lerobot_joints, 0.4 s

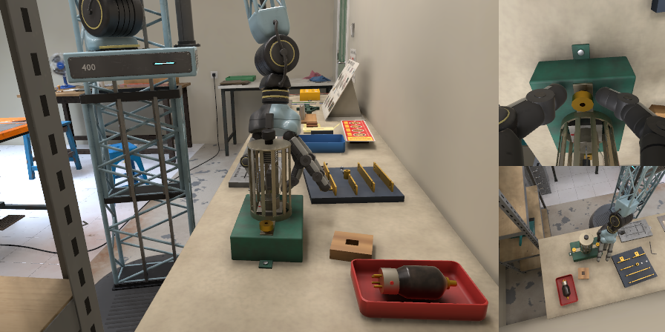R joints -51 48 -3 117 -51 15 30, 503 392 78, 24 -9 -97, 36 93 1, 31, tips 0 -29 176, 30 111 168, 0 26 177, -30 114 166. Torso joints 660. Base. Camera 1281 264 380, -95 9 -31, 11 99 -5
{"j1.pos": -50.6, "j2.pos": 48.3, "j3.pos": -3.3, "j4.pos": 116.9, "j5.pos": -51.0, "j6.pos": 14.5, "j7.pos": 29.5, "grip.pos": 21, "thumb_x.pos": 0.0, "thumb_y.pos": -28.9, "thumb_z.pos": 175.5, "index_x.pos": 30.3, "index_y.pos": 110.8, "index_z.pos": 167.8, "middle_x.pos": 0.0, "middle_y.pos": 25.8, "middle_z.pos": 177.2, "ring_x.pos": -30.3, "ring_y.pos": 114.1, "ring_z.pos": 166.0, "t1.pos": 660.5, "forward.pos": 0.0, "left.pos": 0.0, "turn_left.pos": 0.0}

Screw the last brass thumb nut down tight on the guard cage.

{"j1.pos": -59.5, "j2.pos": 48.8, "j3.pos": -11.7, "j4.pos": 119.3, "j5.pos": -56.4, "j6.pos": 9.2, "j7.pos": 32.5, "grip.pos": 15, "thumb_x.pos": 0.0, "thumb_y.pos": -25.8, "thumb_z.pos": 175.0, "index_x.pos": 30.3, "index_y.pos": 122.7, "index_z.pos": 158.6, "middle_x.pos": 0.0, "middle_y.pos": 22.2, "middle_z.pos": 176.7, "ring_x.pos": -30.3, "ring_y.pos": 123.5, "ring_z.pos": 157.7, "t1.pos": 660.4, "forward.pos": 0.1, "left.pos": 0.0, "turn_left.pos": 0.0}
